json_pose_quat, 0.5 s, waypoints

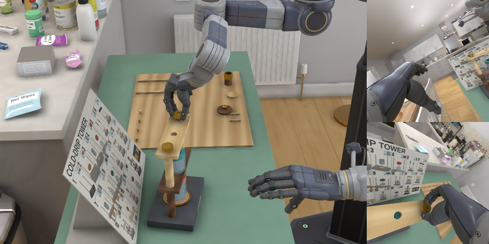R 493 -431 273, 0 -2 -100, -31 -95 2, 22, tips 15 28 124, 24 64 125, 7 66 125, -10 43 56, -22 41 51. L 712 -68 289, 26 -68 -69, -43 56 -71, 96, tips 15 12 123, 21 -106 124, 4 -106 125, -13 -107 122, -28 -104 102. Base. Camera 1501 203 1013, -72 -44 -54, -50 86 -3
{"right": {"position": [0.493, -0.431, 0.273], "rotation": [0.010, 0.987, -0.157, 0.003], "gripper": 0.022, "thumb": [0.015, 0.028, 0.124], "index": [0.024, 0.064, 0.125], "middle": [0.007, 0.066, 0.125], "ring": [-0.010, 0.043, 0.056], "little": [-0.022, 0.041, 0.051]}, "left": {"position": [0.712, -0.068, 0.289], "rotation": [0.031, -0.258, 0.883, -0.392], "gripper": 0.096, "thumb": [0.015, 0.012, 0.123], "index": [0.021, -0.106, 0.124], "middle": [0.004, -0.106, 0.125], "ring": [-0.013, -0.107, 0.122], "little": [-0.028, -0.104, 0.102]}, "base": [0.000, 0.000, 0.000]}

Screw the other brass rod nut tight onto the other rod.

{"right": {"position": [0.492, -0.430, 0.275], "rotation": [-0.013, 1.000, 0.019, 0.000], "gripper": 0.028, "thumb": [0.014, 0.025, 0.125], "index": [0.024, 0.068, 0.125], "middle": [0.007, 0.070, 0.125], "little": [-0.021, 0.041, 0.052]}, "left": {"position": [0.712, -0.067, 0.289]}}
